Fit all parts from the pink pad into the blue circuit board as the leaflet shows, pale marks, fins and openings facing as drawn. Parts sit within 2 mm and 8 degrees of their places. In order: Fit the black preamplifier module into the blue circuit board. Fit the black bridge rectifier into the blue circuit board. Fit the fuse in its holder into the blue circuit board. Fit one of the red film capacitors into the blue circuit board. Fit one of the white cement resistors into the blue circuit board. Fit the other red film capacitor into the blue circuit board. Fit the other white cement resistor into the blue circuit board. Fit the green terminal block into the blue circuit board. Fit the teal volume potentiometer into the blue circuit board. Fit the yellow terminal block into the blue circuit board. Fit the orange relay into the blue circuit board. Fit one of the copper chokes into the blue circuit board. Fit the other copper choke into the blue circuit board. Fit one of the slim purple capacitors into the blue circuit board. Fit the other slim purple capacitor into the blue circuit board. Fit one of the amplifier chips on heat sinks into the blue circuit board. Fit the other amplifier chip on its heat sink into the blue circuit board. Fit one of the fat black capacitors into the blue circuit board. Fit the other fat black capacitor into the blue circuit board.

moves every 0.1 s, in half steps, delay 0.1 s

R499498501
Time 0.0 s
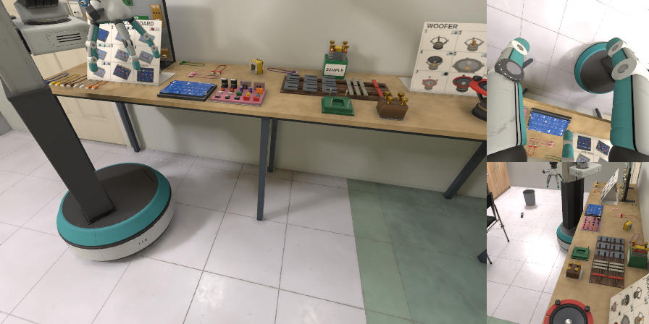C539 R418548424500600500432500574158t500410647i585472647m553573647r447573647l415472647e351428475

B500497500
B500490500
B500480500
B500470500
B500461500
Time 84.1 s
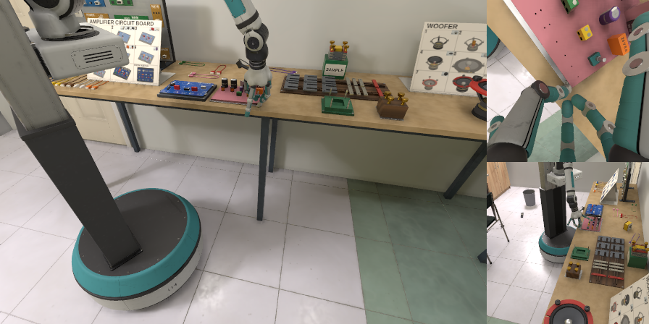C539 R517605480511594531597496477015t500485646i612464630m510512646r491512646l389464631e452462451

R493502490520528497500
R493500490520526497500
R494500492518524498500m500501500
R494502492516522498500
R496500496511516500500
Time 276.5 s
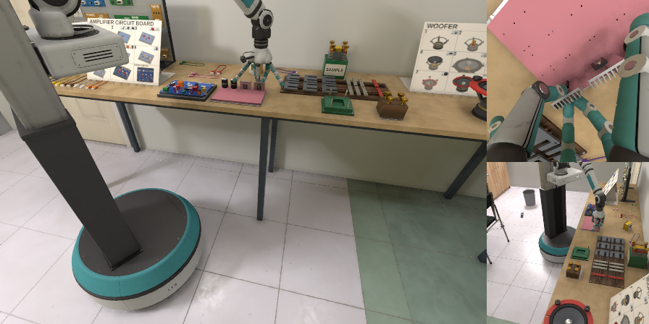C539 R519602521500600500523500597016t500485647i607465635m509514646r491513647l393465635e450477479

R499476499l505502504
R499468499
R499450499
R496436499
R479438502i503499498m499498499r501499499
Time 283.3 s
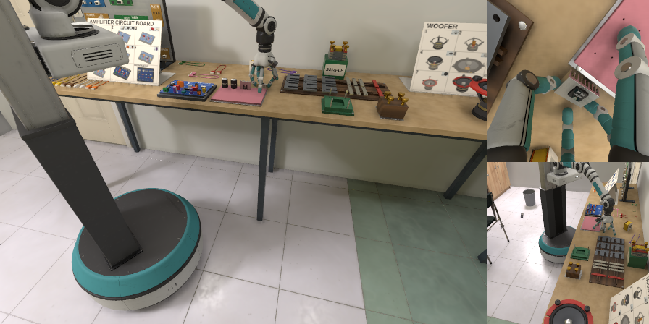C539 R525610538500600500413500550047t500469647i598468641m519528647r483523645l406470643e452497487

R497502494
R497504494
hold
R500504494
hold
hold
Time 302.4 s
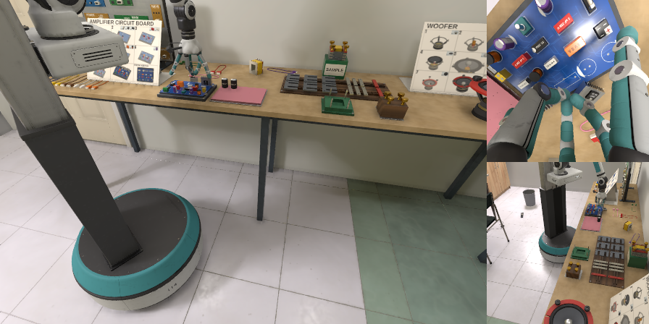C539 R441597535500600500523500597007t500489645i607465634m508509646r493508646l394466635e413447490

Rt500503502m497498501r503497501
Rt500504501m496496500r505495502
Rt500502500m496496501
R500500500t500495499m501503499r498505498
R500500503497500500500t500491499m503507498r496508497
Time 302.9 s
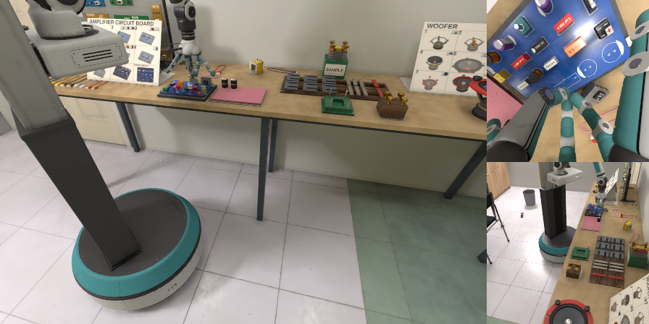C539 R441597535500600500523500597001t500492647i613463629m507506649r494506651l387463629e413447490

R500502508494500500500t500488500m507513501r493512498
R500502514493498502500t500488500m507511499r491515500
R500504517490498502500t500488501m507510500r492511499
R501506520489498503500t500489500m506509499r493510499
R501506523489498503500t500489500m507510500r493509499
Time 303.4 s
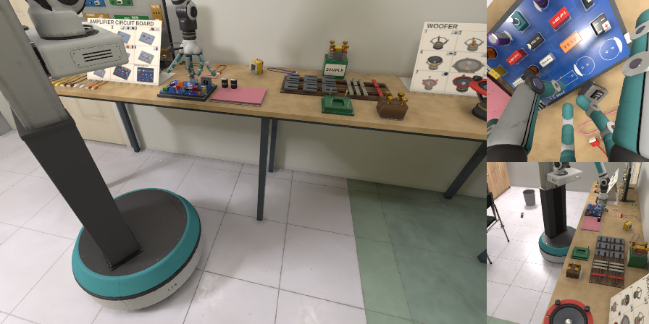C539 R442598539499600493522507597033t500475647i613463629m514519647r485520647l387463629e413452495

R501508523487498502500t500491500m506509500r494508500
R499508524489498500500
R499506524490498502500m502503500r498503500
R502506524489498503500
R502506524487498502500
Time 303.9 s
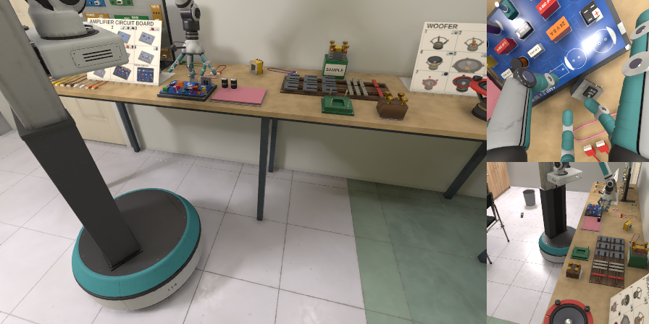C539 R442601546497598481520519596056t500464647i613463629m521529647r479529647l387463629e414460501

R501508523487498502500
R501506523489500503500
R501506520490500502500
R500504517492498500500
R499504513493498502500
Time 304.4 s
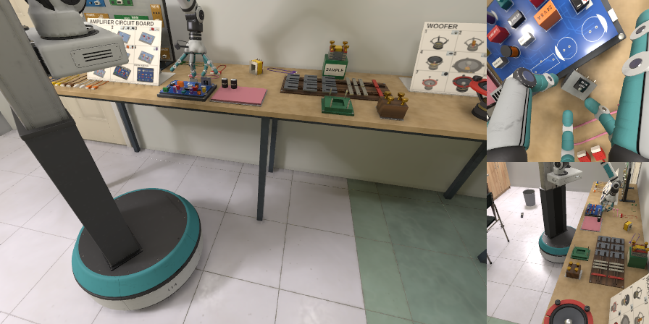C539 R442603552496595470518530594056t500464647i613463629m521529647r479529647l387463629e414469507

R500502508496500502500
R500500503497500500500
hold
R500498497
hold
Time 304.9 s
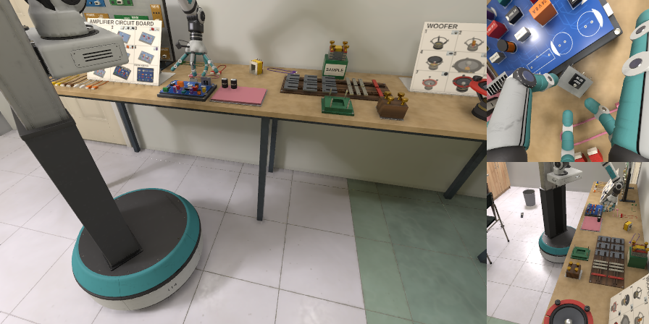C539 R442603554495595468518533593056t500464647i613463629m521529647r479529647l387463629e414471509

hold
R501506496501498501500
R501518493502498504500
R501522490
R500518492
R500512494
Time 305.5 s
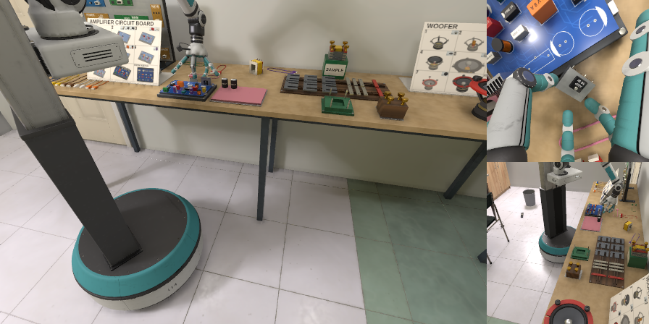C539 R442608552494595468516532593056t500464647i613463629m521529647r479529647l387463629e415474509

R500508494
hold
hold
Rt500503500m498498500r502498500
Rt500501500m500499500r501499500
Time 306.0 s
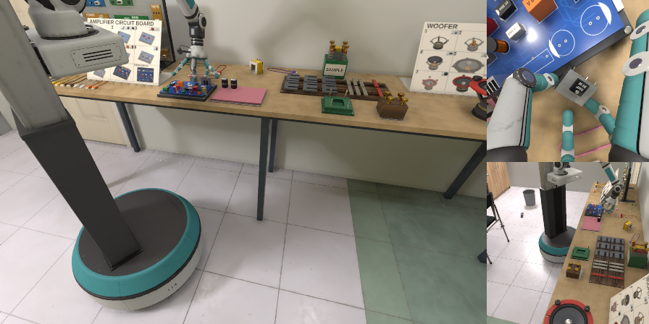C539 R442609552494595468516532593055t500465647i613463629m521529647r479529647l387463629e415474510

Rt500505499i499501501m498497499r502497499l502501502
Rt500506498i496502504m497495498r503495498l506502505
Ri494502505
Ri494502505m497495498l506502505
Ri494502505l506502505
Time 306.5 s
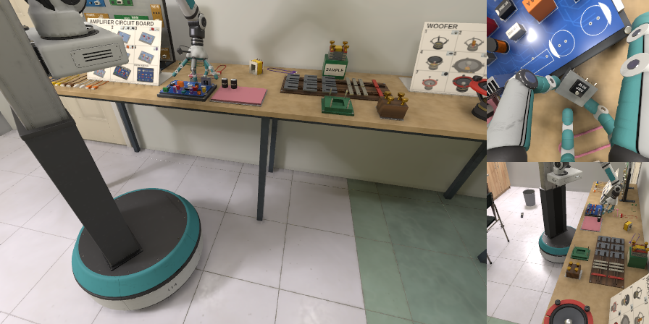C539 R442609552494595468516532593047t500468646i606466635m519528646r483523645l393465634e415474510

Ri494502505l506502505
Ri494502505l506502504
Ri496501503r501500500l506502504
Ri499500500l506502504
R499496499l507502504
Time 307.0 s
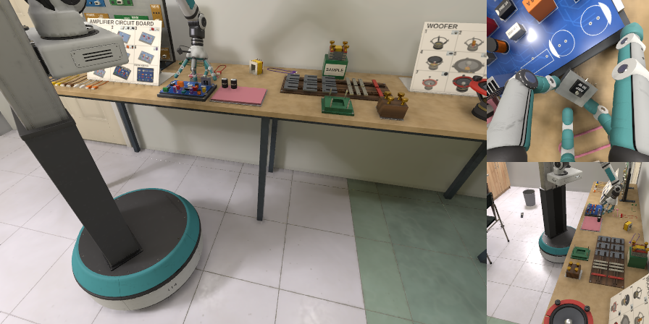C539 R442609552494595468516532593047t500468646i600468640m519528646r483523645l401468640e415474510

R499490499
R504478501501496501500
R516464504501490501500
R530456506504484501500
R543454507509476503500
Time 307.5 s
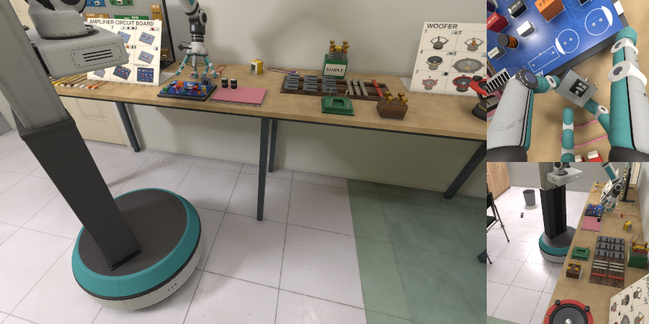C539 R447601554496595470507530595047t500468646i597468642m519528646r484523645l406470643e416471508

R552458503509470503500
R559466498509468503500
R562476495509466505500
R566482491510466504500
R568490487510466504500
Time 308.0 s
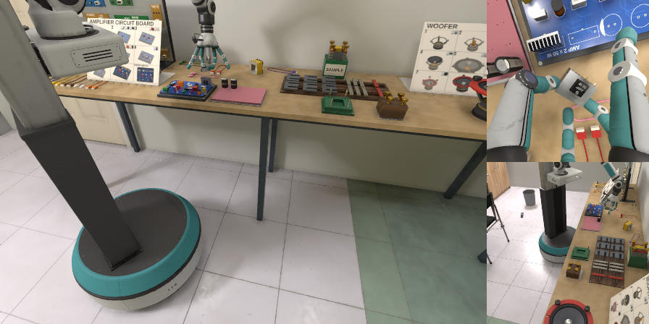C539 R462595554500597477480523595047t500468646i597468642m519528646r484523645l406470643e421467502

R567494484509466503500
R569498482509466503500
R570498481510466504500
R572498480510466504500
R572498480509466503500
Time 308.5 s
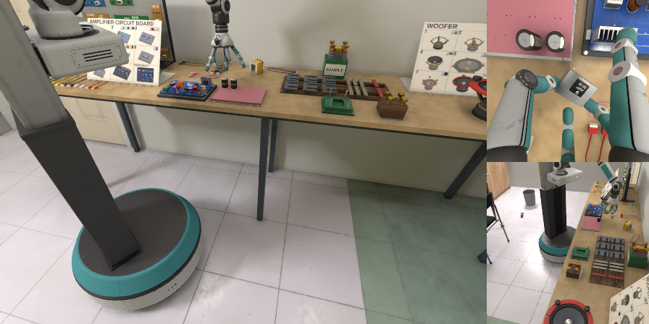C539 R482595549502599486447513584047t500468646i597468642m519528646r484523645l406470643e429468497

R572498482509466503500
R572498482510466504500
R570502481510468504500
R570506475509468503500
R569514471509468503500
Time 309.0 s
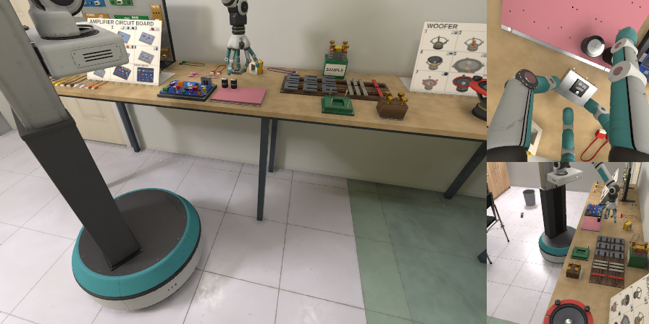C539 R500596545501600494425505566047t500468646i597468642m519528646r484523645l406470643e438473492

R566520471509472503500
R557528472507476501500
R542536476506484500500
R525538482503492500500
R510528490m498494498
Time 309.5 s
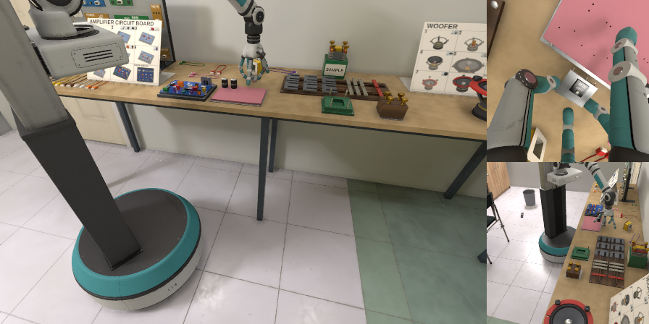C539 R514605539500600500414500551047t500468646i597468642m519528646r484523645l406470643e447483488

R501516496
R497508497
hold
hold
hold
R498500493
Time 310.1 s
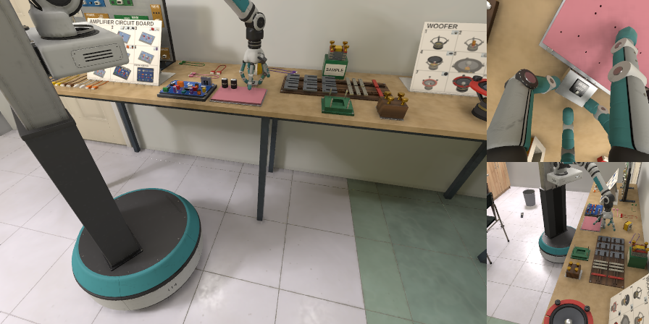C539 R513607539500600500414500551047t500468646i597468642m519527646r484523645l406470643e447485488

R498500490
R497500489
R497498492
R497494492
R497492492
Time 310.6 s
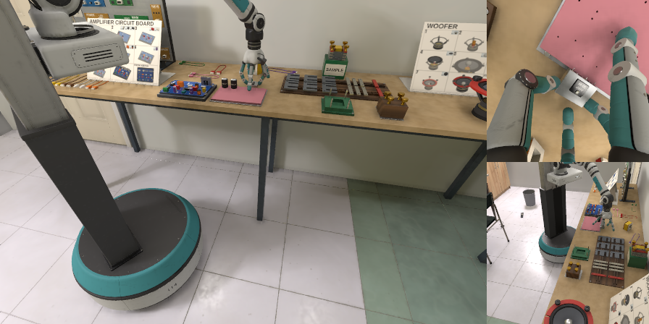C539 R513607537500600500414500551047t500468646i597468642m519527646r484523645l406470643e447484488

R497492492
R498492490
R498492490
R497492492
R497494492
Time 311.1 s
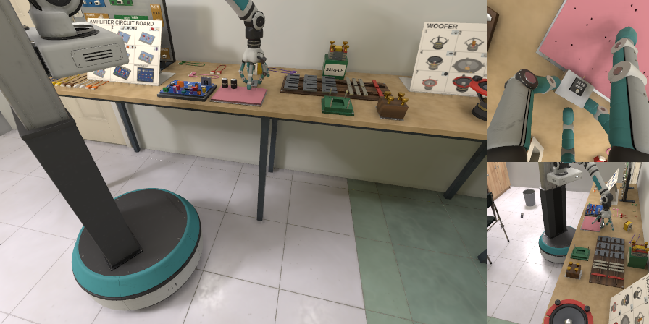C539 R513605535500600500414500551046t500468646i597468642m519528646r484523645l406470643e447481487

R498494490
R498494490
R497494489
R497496489
R497496492
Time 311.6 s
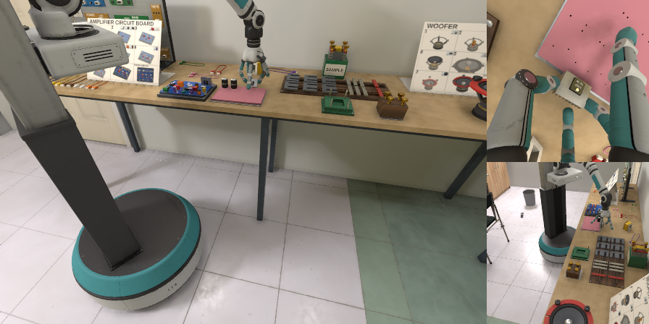C539 R512604533500600500414500551046t500468646i597468642m519528646r484523645l406470643e447479486

R500496497
R500494500
hold
R500494500
hold
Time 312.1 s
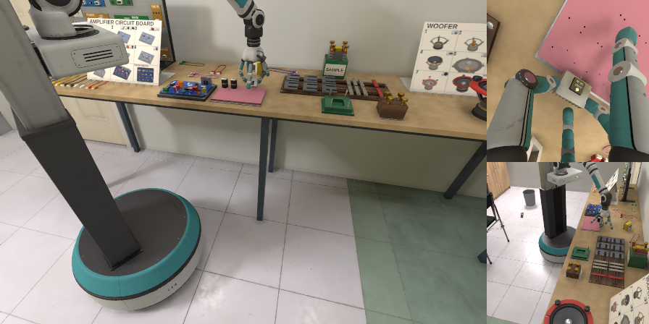C539 R512603533500600500414500552047t500468646i597468642m519527646r484523645l406470643e447479486

hold
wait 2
R500498506
R502500510
R502502513
R502504510
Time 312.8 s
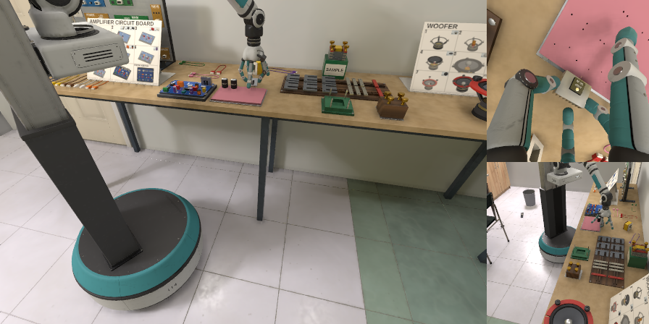C539 R513604535500600500414500552047t500468646i597468642m519527646r484523645l406470643e447480486

R500504506
R499504499m499494499
R497502494
R498500490
R498496490
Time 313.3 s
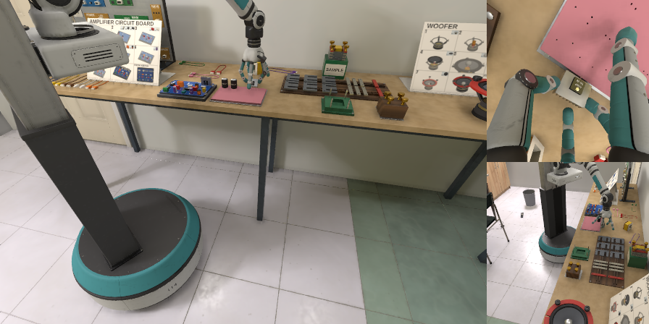C539 R513605536500600500414500551047t500468646i597468642m520527647r484523645l406470643e447481487

R498494490
R497494492
R497494492
R497494492
R498494490m497494498
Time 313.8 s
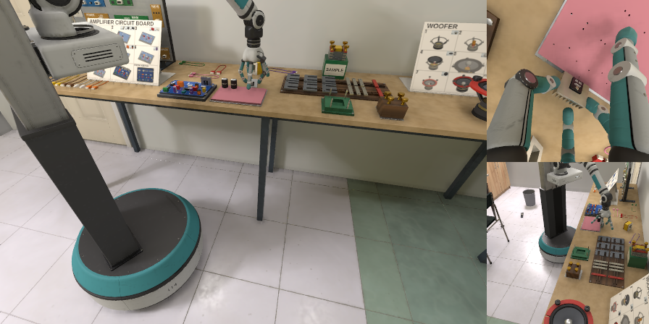C539 R512604534500600500414500552047t500468646i597468642m520527647r484523645l406470643e447479486

R498496490
R497496492
R498496493
R498496493
R498494496
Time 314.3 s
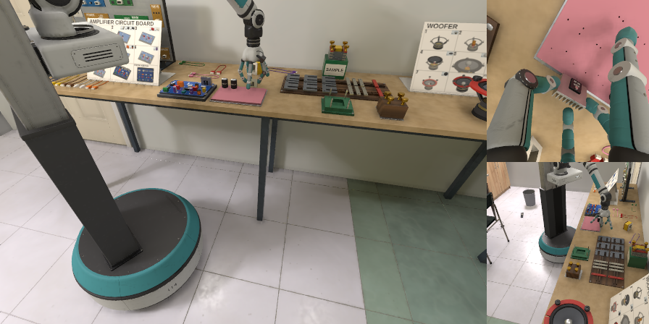C539 R512603532500600500414500552047t500468646i597468642m519527647r484523645l406470643e446478485

R500492500
hold
hold
hold
R500496503
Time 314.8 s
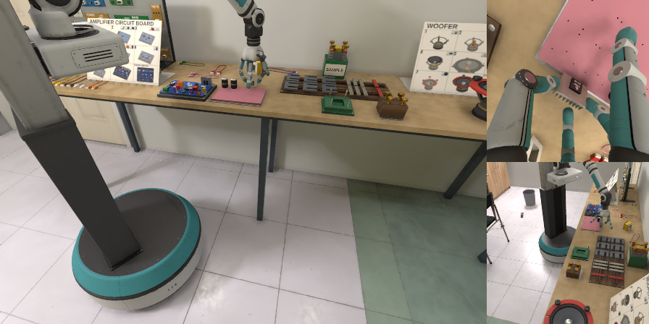C539 R512603533500600500414500552047t500468646i597468642m519527647r484523645l406470643e446478485

R502496510
R502500513
R502504510
R500504503
R499504499
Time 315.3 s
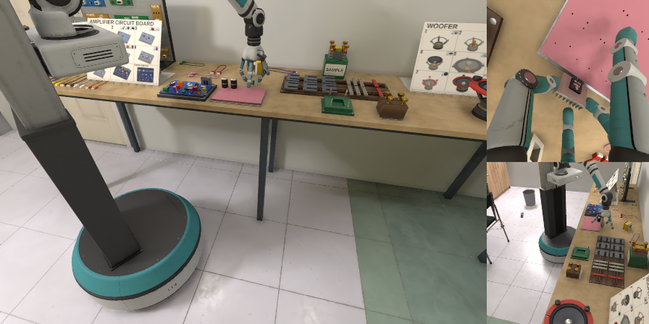C539 R513603535500600500414500551047t500468646i597468642m520527647r484523645l406470643e447480486

R498502496
R497500492
R498498490
R498496490
R498496490
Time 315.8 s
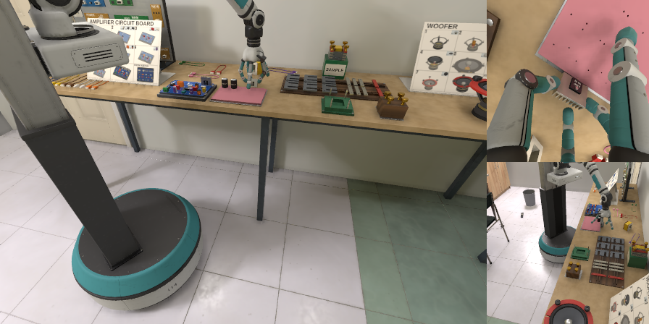C539 R512604534500600500414500551047t500468646i597468642m520527647r484523645l406470643e447479486

R497494492
R497494492
R497496492
R500498492
R498496493
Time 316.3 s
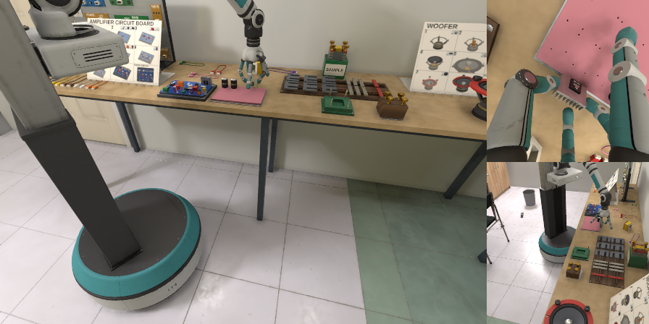C539 R512603532500600500414500552047t500468646i597468642m519527647r484523645l406470643e446478485

R498494496
R499490499
R500484500
R500482500
R499488499
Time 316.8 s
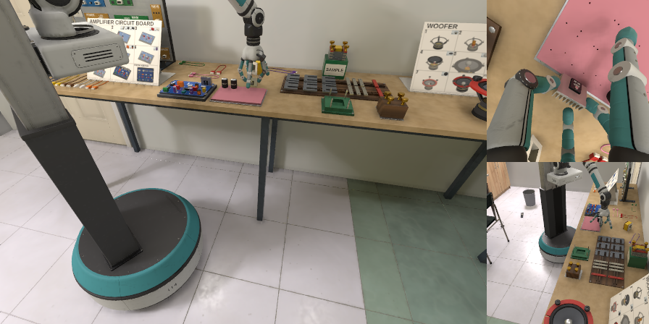C539 R512601532500600500414500552047t500468646i597468642m519527647r484523645l406470643e446476485

R499494499
hold
hold
R507500504
R514502508
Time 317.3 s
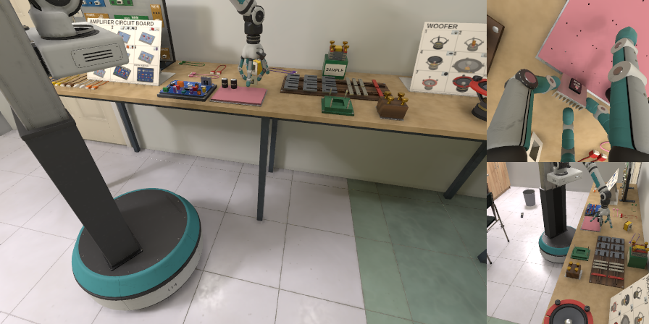C539 R513601533500600500414500552047t500468646i597468642m520527647r484523645l406470643e446476485

R517506511
R517512511
R513514507
R507514501
R501508496
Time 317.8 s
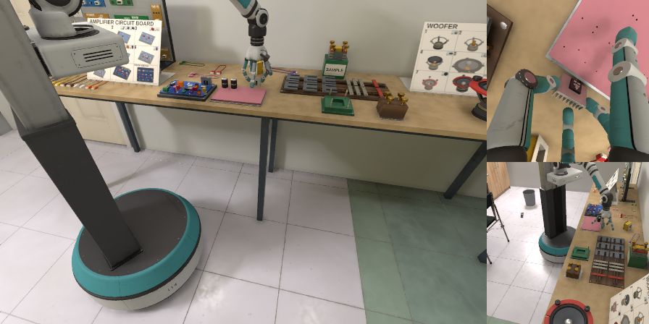C539 R516604535500600500414500551047t500468646i597468642m520527647r484523645l406470643e448483486

R500504494
R498498493
R498498493
R498498493
R498498493m497493497
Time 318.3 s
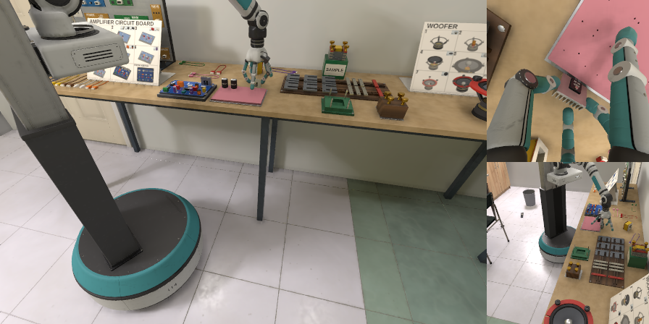C539 R516605534500600500414500551047t500468646i597468642m519527647r484523645l406470643e448483485

R498496493
R496496493
R496496493
R497496492
R498496490
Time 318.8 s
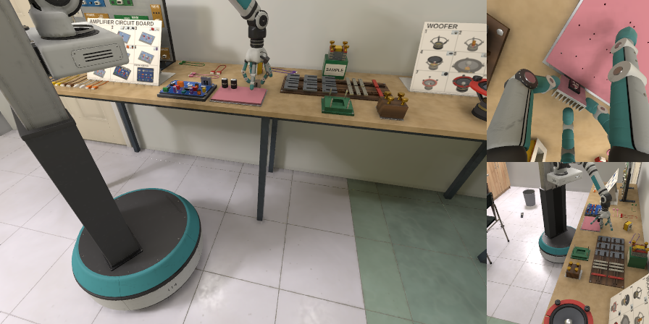C539 R516604532500600500414500551046t500468646i597468642m519527646r484523645l406470643e448481485

R498494490
R497494492
R497494492
R498494496
R500490497
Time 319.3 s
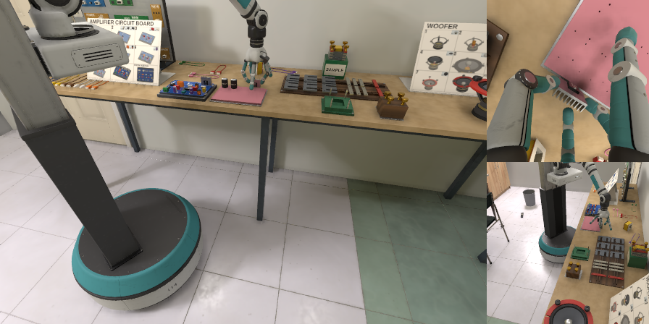C539 R515603531500600500414500552046t500468646i597468642m519527646r484523645l406470643e448479484

R501486499
R503482500
R503486500
hold
hold
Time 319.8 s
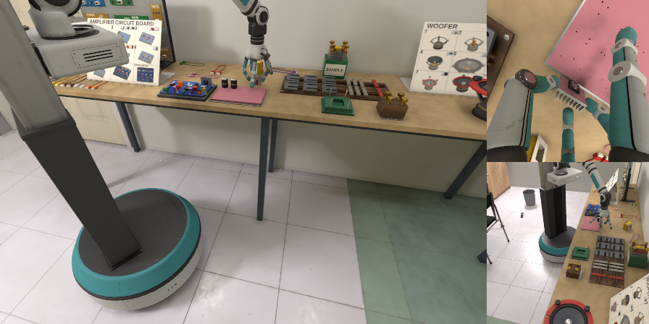C539 R516601531500600500414500552046t500468646i597468642m519527646r484523645l406470643e448478484

R503498489
R506498479
R509498470501498501500
R512498464
R512500467500500500500
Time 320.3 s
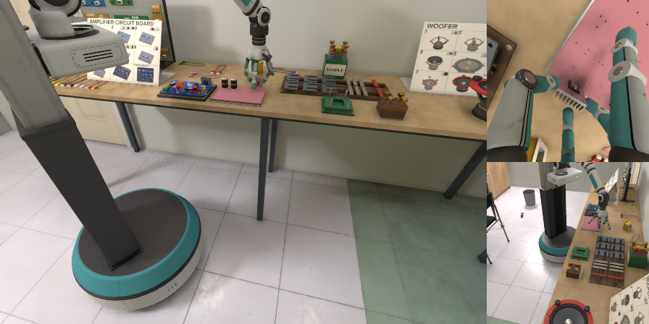C539 R519601525500600500414500551046t500468646i597468642m519527646r484523645l406470643e449477481

R511500474
R505500483
R503500491
R500500497
hold
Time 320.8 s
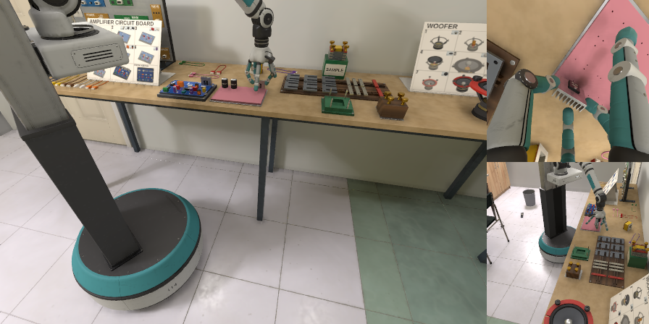C539 R520601522500600500414500551046t500468646i597468642m519527646r484523645l406470643e450477479

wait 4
R497496500
Rm499494498
R499498499
hold
hold
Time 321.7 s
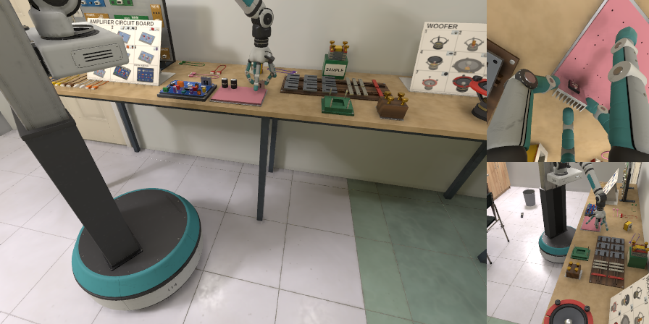C539 R520601522500600500414500551047t500468646i597468642m520526646r484523645l406470643e450477479

R499500499
R499504499
R500504500
R500504500
R499504499m497495498
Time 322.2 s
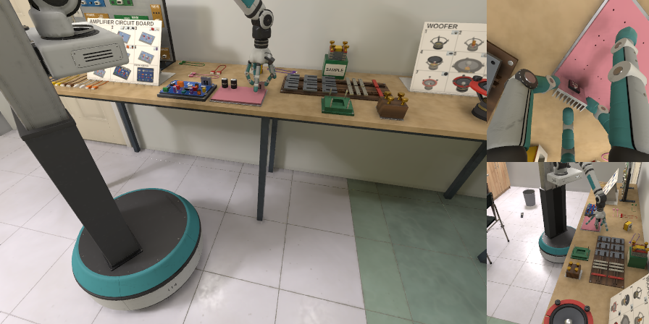C539 R520603522500600500414500551047t500468646i597468642m520526646r484523645l406470643e450478480

R499504499
hold
hold
hold
R497498497
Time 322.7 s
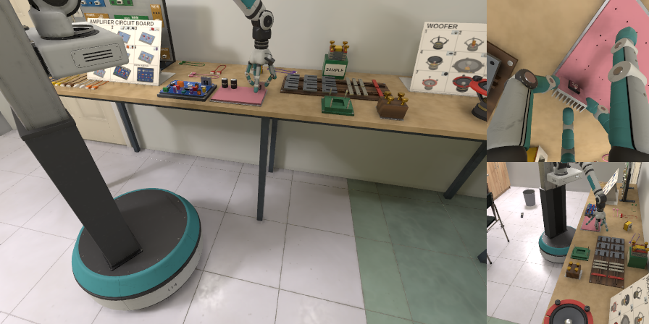C539 R520603522500600500414500551047t500468646i597468642m520526646r484523645l406470643e450479480

R497496497
R499494499500502500500
R499494501500504500500
hold
R500500500
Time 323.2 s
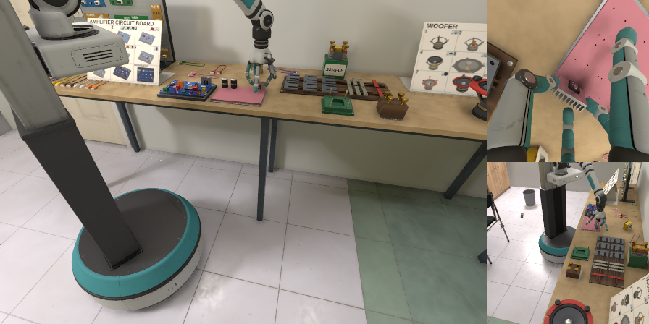C539 R519603522500600500415500552047t500468646i597468642m519527646r484523645l406470643e450478480

hold
R499502499
R499502499
R499502499
hold
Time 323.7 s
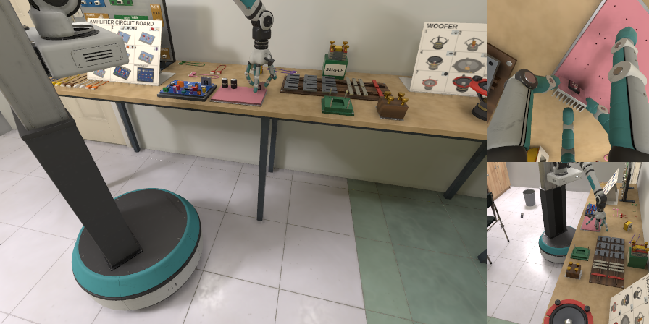C539 R520604522500600500415500552047t500468646i597468642m519527646r484523645l406470643e450479480

R497500497
hold
hold
R500498497t500507498i505498496m496493498r501498500l499500500
R500500497t500508497i504499497r502496499l498499499
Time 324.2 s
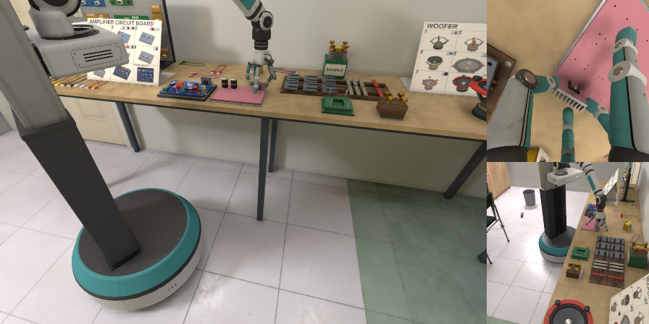C539 R520604522500600500415500552047t500468646i597468642m519527646r484523645l406470643e450479480

Rt500503499i502500499m499497499r501499499l499500500
Rt500499500i501500500m500500499r499502500l501500500
Rt500498500m501500499
Rt500498500r498503501
hold
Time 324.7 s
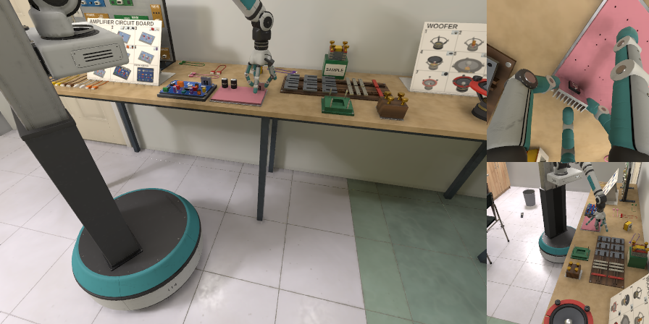C539 R520604522500600500415500552049t500467646i598468641m520528646r484523645l407469643e451479480

R499496499t500499500r499502500l499500499
R499490499r499501500
R499484499
R500478497
R500474497501502499500t500501500i513496490m500501501r498502502l481494487
